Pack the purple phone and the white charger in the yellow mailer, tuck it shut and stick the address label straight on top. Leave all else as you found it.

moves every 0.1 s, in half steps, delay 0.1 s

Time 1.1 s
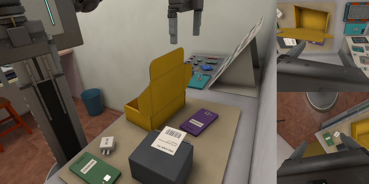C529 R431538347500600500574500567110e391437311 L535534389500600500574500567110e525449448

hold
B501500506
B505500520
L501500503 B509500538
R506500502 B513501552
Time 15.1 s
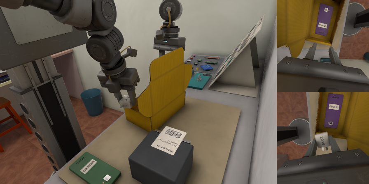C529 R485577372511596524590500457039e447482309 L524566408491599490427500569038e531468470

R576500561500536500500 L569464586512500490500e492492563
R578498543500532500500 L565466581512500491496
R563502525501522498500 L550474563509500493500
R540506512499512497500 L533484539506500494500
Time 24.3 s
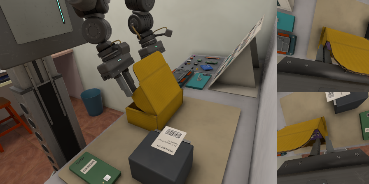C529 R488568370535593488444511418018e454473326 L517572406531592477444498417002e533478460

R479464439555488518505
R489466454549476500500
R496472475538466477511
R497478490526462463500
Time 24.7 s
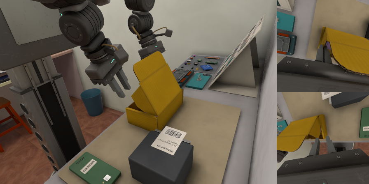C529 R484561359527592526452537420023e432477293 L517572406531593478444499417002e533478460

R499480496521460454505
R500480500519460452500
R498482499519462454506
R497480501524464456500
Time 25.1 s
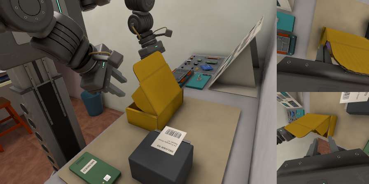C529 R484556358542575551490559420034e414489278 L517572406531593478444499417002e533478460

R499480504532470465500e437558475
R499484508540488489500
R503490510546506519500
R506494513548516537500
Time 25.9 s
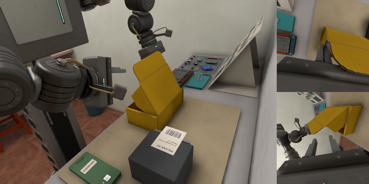C529 R485551361542536583489593465040e400510273 L517572406531593478444499417002e533478460

R507494511546518542500e489540507
R507494509546520542500
R508494507545518542500
R508494507545518542500
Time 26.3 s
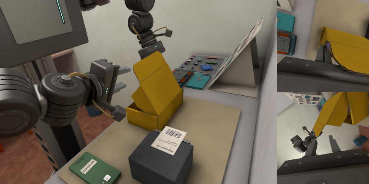C529 R486550363544521587457590500040e398519275 L517572406531593478444499417002e533478460

R510494508546518542503
R510494508546518542500
R512494508545518542500
R519496518540518536500
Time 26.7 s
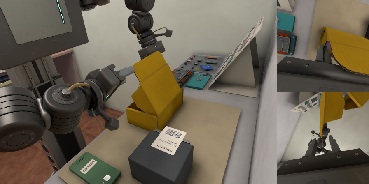C529 R488548364551508586434568533041e395529278 L517572406531593478444499417002e533478460

R525498530534514529492e513536522
R531498539519508518500e530524522
R531498539
R521500529
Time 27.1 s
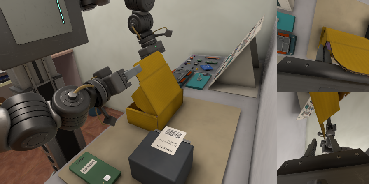C529 R493548370559500581427543553042e397537282 L517572406531593478444499417002e533478460

R512500519500500500492
R505500510
R501500503500500500492
hold
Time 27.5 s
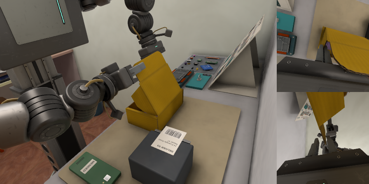C529 R496548374559500581427542553027e401538285 L517572406531593478444499417002e533478460

R500500500500500500492
hold
R500500500500500500496
hold
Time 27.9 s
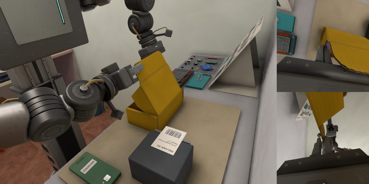C529 R496548374559500581427542553011e401539285 L517572406531593478444499417002e533478460

R501500498500500500497
hold
hold
hold
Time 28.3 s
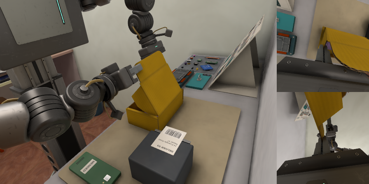C529 R496548374558500581426542553002e401538285 L517572406531593478444499417002e533478460

L500500500500500500500
hold
hold
hold
L500500500500500500500
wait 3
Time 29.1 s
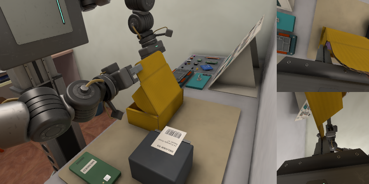C529 R496548374558500582426542552002e402538285 L517572406530593479444500417002e533478460

L500500500500500500516
hold
hold
R499500502500502500500 L500500500498500499500
L497498501496502501500
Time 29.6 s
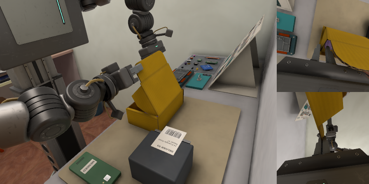C529 R496548374559500581427543553002e401538284 L518572406530593479444499417018e533478460

L491490507490506503500
L492482516487512508500
L505472527489514526500
R499502504501500498500 L521464535493512542500
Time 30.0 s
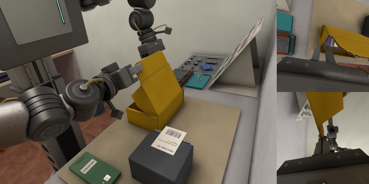C529 R496548374559500581427543553002e401538285 L516569408524593471439492421018e533479468

R494506506496500494500 L540462536499506555500
R485514512490500486500 L550466526504500559518
R472526520482498474500 L549470507507484558500
R463538527475498463500 L542478490509468552538
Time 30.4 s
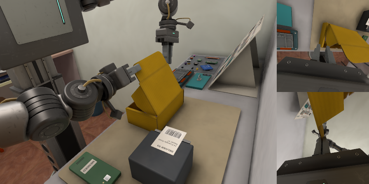C529 R493550376559501581432554550002e400539285 L526561415483594471449467420028e530479494

R458548529471498458500 L537486475511456546500
R460552528472500460500 L535492468511452540535
R472544520477500470500 L534494463512450538500
R483530511485500482500 L531496460508454537529
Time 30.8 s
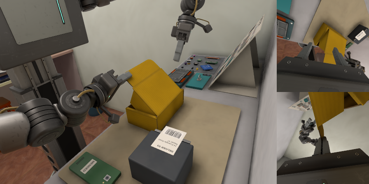C529 R486558382559500581449577538002e397544286 L533559410466589470485463408076e532481488

R494516506493500491500 L528500453498468535500
L521504446484488528500
L506508453471516511500e505522474
L491512465462536495500e501514485
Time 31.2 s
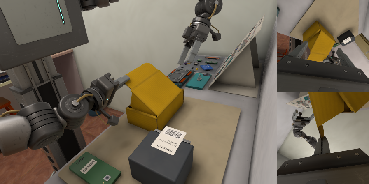C529 R484560383559500581454582534002e395546287 L538559400452578459509458410098e534486479

L484514473458546487500
L484514475458546487500
L484514473458548487500
L484514473458548487500
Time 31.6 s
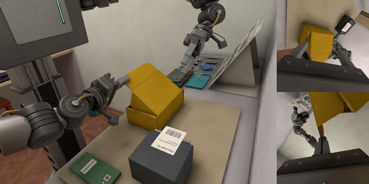C529 R484560383559500581454582534002e395546287 L535562394444569454478434428098e534489476

L484516475458546487500
L484516475458546487500
L484514475458546487500
L483514477458546487500
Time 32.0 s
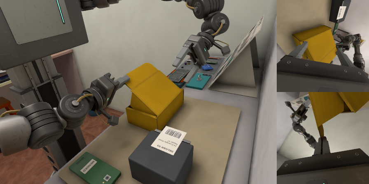C529 R484560383559500581454582534002e395546287 L531565388434561456452421463098e534492468

L483516477458546487500
L485516478458548487500
L485516478458548487500
L482516479460544488500
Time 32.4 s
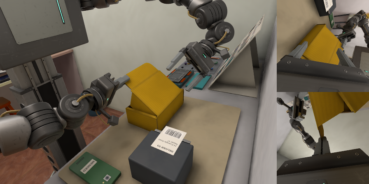C529 R484560383559500581454582534002e395546287 L528568384425555463439421508098e534494456

L474522482464538489500
L465528485471532492500
L457532489483518494500
L453532494494506498500
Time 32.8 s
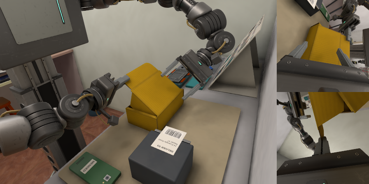C529 R484560383559500581454582534002e395546287 L521573380420552470440432542098e532497447

L458528498
R501504498498500499500 L469522497500500500500
R500506500495500492500 L484512498
R500508500487500483500
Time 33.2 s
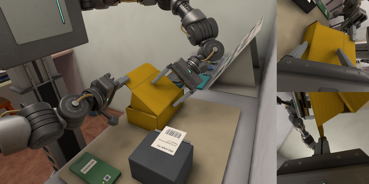C529 R484560383559500581454583533002e395546287 L514578379420552470440433543099e532499448

R499514502477500468500e507498498
R499518504469500457500
R499522502463500450500
R502522501461500448500
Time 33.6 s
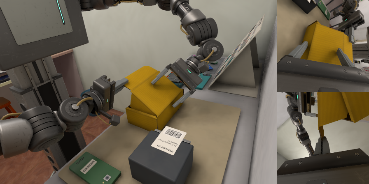C529 R483563384559500581476595518002e396546287 L514578379420553470440433543099e532500448

R504522499460500445500
R505524498460500445500
R508522496460502445500
R510522495459502447500e514494503
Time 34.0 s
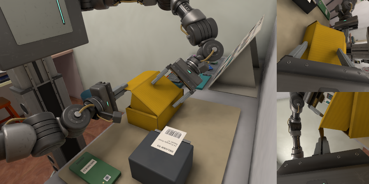C529 R483569384558499581518597488002e396547288 L514578379420553470440433543099e532500448

R513520494459502447500e518492502
R515518493461502448500e516494502
R515516493461502448500
R515512493464502451500
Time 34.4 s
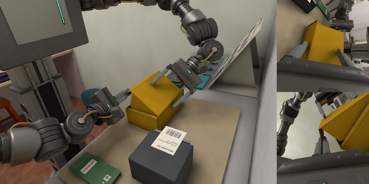C529 R484573383558500581548581466002e399546288 L514578379420552470440433543099e532500448

R513508494473502463500
R510504495481502476500
R508500496490500488500
hold
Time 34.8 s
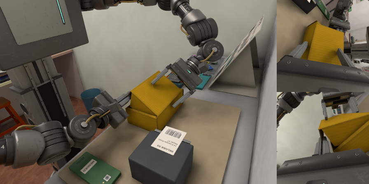C529 R486575382559500581564562454002e400546289 L514578379420552470440433543099e532500448

hold
R504496501500502500510
R501494503504502506505
R499490502510500514511
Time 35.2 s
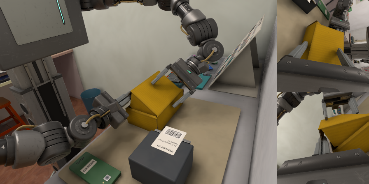C529 R486575382559500581563563454003e400546289 L514578379420552471440433543099e532500448

R496486505520500528500
R494484506529500542515
R491484507536500549500
R488482509537500550500e488502498
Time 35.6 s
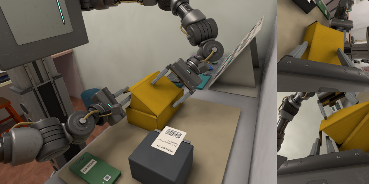C529 R485573383558500581547581466020e399546289 L513578379420552470440433543099e532500448

R474482518536500549500e484504496
R462484529532502548495e482506498
R462490540517502548500e493496495
R469494544501500551489e520478492
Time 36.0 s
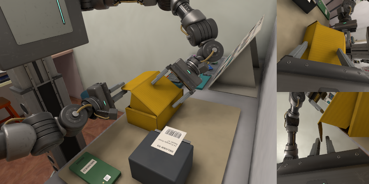C529 R479569387559502581514598488017e396547288 L513578379420552471440433543099e532500448

R488496538487498555500
R504500531477496558492
R513498528473496556500
R513500528469496557500
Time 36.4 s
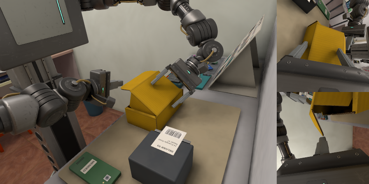C529 R477569395551532579475594477000e405538287 L513578379420552471440432543099e532500448

R517502529464494553500
R523504530459490549500e643362570
R527508531457488544500
R528510527456488539500
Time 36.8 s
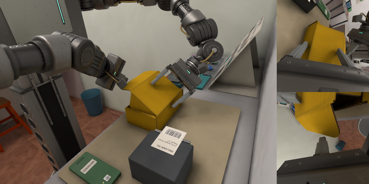C529 R481569401529567568447570453000e433514295 L513578379420552471440432543099e532500448

R529522513465492526500
R531532496475496510500
R529540483479498493500
R532538475482500479500
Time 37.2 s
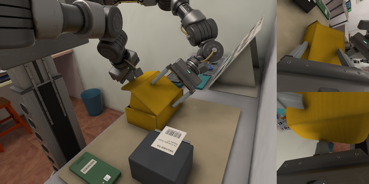C529 R488576403516585550441549435000e450499314 L514578379420552470440432543099e532500448

R538532471480500472500
R542522471479500469500
R542508473482502472500
R533500478487502478500
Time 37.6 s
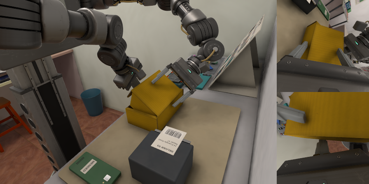C529 R494581398530587540450550429000e451500316 L514577379419551470441432543099e532500448

R521496484492500487500e502484505
Re500490500 L495508502
L494510504496502492500
R503496499501502498500 L492510504492502487497
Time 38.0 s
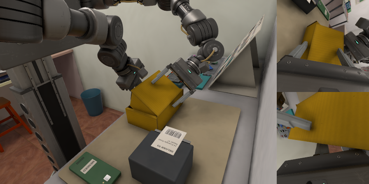C529 R497581396536586535454549427000e452498317 L513578379420552470440432543099e532500448

L492512505488500481500
L492512505485500478500
L492510505486502480500
L494508504490502486500
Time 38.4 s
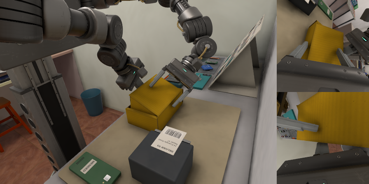C529 R497581396536586535453550427000e452498317 L512580379428559465432445549096e533497453

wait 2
L497502503
hold
R501498498
R490494505
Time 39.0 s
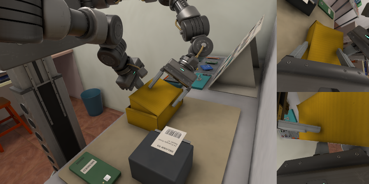C529 R497581396536586535453550427000e452498317 L512580380430561463430450551096e533496455

R476486506 L497502503499500497497
R461472484506500500500 L497506503493500491500
R449460458512500502500 L495510502487500483494e503500527
R442454437516500504500 L492516504479500469500e506508549
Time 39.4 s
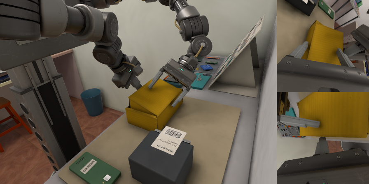C529 R493578396536586536453550427000e451497314 L512581380431562462429453552093e534495457

R443456433516498504500 L492520504472500460500e506510560
R457468448512498502500 L496518505473500463500e503504550
R473480469508500503500 L499512502480500474500e500504534
R488490485506500502500 L502506501490500486500e500504517
